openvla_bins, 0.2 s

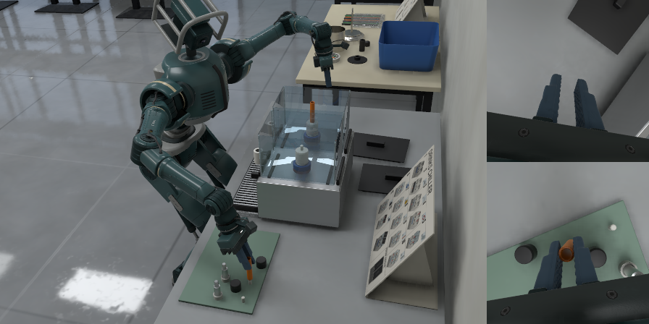R 15 286 1513, 39 85 35, -44 51 -74, 15. L 335 -314 2106, 20 84 51, -3 52 -85, 18. Base. Camera 1158, -7 -83 -55

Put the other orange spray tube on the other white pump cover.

132 94 120 128 128 128 0 128 128 128 128 128 128 41 128 128 128
